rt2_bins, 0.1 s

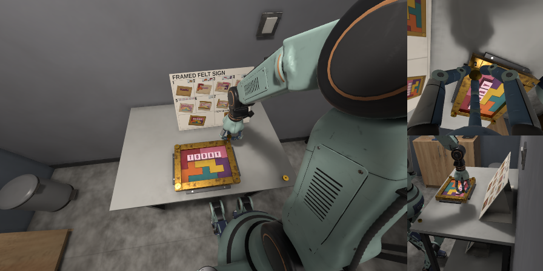R 373 28 93, 1 0 -100, -99 17 -1, 21, tips 0 -18 146, 16 9 146, -17 9 146. Base. Camera 45 201 656, 52 -7 -85, -14 -99 0

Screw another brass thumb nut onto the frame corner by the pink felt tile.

0 127 128 126 128 128 128 242 128 128 128 128 128 128 128 128 128 128 128 128
